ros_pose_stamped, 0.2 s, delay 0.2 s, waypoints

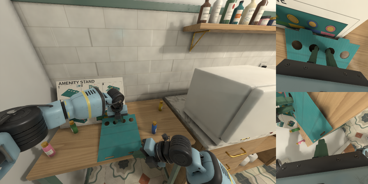R 443 1 32, 26 74 -62, -21 -59 -78, 0. L 648 109 35, 17 2 -99, 18 -98 1, 26. Base. Head -1 29. Camera 209 -2 486, 88 -2 -48, -2 -100 0
right_pose: {position: {x: 0.4434, y: 0.0011, z: 0.0325}, orientation: {x: -0.888, y: 0.156, z: -0.073, w: 0.427}}
right_gripper: {position: 0.0000}
left_pose: {position: {x: 0.6481, y: 0.1087, z: 0.0351}, orientation: {x: -0.992, y: -0.091, z: -0.084, w: 0.005}}
left_gripper: {position: 0.0256}
base: {forward: 0.0000, left: 0.0000, turn_left: 0.000}
head: {pan: -0.025, tilt: 0.497}

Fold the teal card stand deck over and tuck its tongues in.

right_pose: {position: {x: 0.4980, y: -0.0153, z: 0.0175}, orientation: {x: -0.886, y: 0.158, z: -0.074, w: 0.430}}
left_pose: {position: {x: 0.6489, y: 0.1087, z: 0.0351}, orientation: {x: -0.992, y: -0.091, z: -0.084, w: 0.005}}
left_gripper: {position: 0.0156}
base: {forward: 0.0002, left: 0.0000, turn_left: 0.000}
